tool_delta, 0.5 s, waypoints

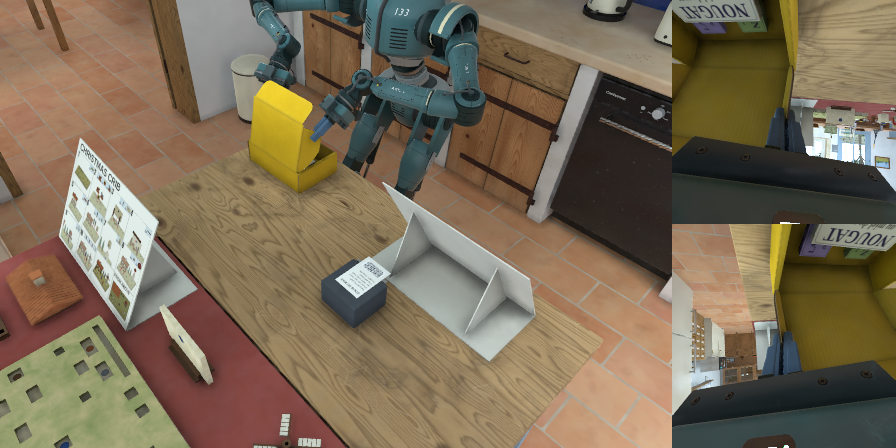R -233 835 1418, -41 60 -69, 88 7 -47, 2. L -60 835 1238, -68 60 -41, 47 -7 -88, 2. Base. Camera 1816, 0 69 72, 100 0 0

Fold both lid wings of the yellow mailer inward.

R539525496534461532498 L542475497466462469498 B500500500
